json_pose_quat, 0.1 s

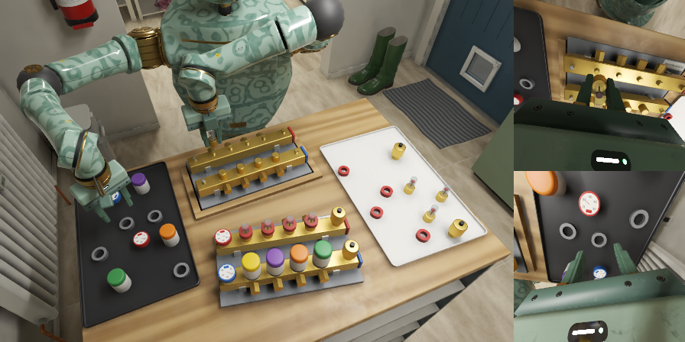R 572 -305 83, 0 0 -100, 64 -76 0, 52. L 404 -68 115, -1 1 -100, -25 97 1, 24. Base. Camera 1056 15 767, -63 3 -78, 10 99 -4
{"right": {"position": [0.572, -0.305, 0.083], "rotation": [0.002, 0.939, 0.343, 0.000], "gripper": 0.052}, "left": {"position": [0.404, -0.068, 0.115], "rotation": [0.002, 0.124, -0.992, -0.004], "gripper": 0.024}, "base": [0.000, 0.000, 0.000]}

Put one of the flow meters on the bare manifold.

{"left": {"position": [0.405, -0.074, 0.103], "rotation": [0.004, 0.127, -0.992, -0.001], "gripper": 0.001}}
